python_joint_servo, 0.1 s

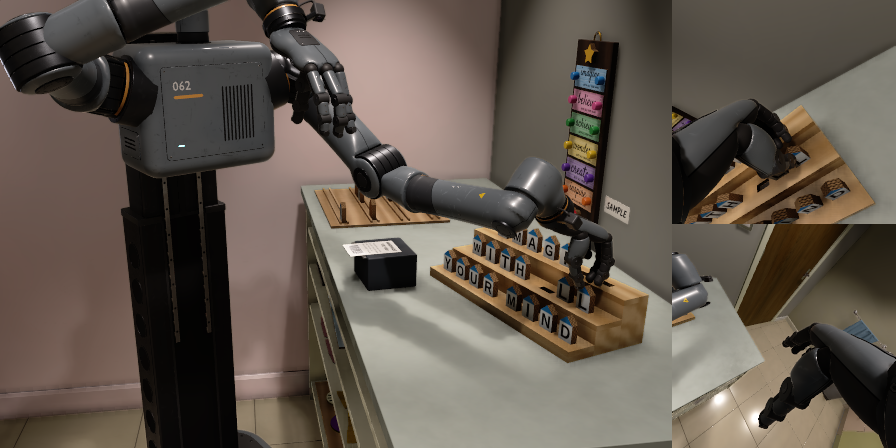R joints 91 55 -52 105 -108 97 -114, 505 -21 1240, 0 0 -100, 100 0 0, 96, tips 17 -13 122, 29 106 123, 6 107 125, -18 107 121. L joints 46 14 2 49 -28 -86 79, 697 419 938, 2 9 -100, -22 -97 -9, 17, tips 17 -30 123, 25 -64 124, 6 -64 124, -13 -40 66. Torso joints 713. Base. Camera 1325 -602 1400, -76 57 -30, 60 80 -1
right.servo_j([1.584, 0.954, -0.912, 1.836, -1.882, 1.695, -1.990])
right.gripper.move(0.096)
right.move_thumb(0.017, -0.013, 0.122)
right.move_index(0.029, 0.106, 0.123)
right.move_middle(0.006, 0.107, 0.125)
right.move_ring(-0.018, 0.107, 0.121)
left.servo_j([0.799, 0.248, 0.036, 0.850, -0.487, -1.493, 1.381])
left.gripper.move(0.017)
left.move_thumb(0.017, -0.030, 0.123)
left.move_index(0.025, -0.064, 0.124)
left.move_middle(0.006, -0.064, 0.124)
left.move_ring(-0.013, -0.040, 0.066)
torso.move(0.713)
base.move(0.000, 0.000, 0.000)

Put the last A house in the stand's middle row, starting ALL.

right.servo_j([1.583, 0.954, -0.913, 1.839, -1.883, 1.694, -1.988])
left.servo_j([0.806, 0.271, 0.078, 0.943, -0.401, -1.565, 1.275])
left.gripper.move(0.020)
left.move_thumb(0.017, -0.028, 0.123)
left.move_index(0.025, -0.065, 0.124)
left.move_middle(0.006, -0.066, 0.124)
torso.move(0.714)
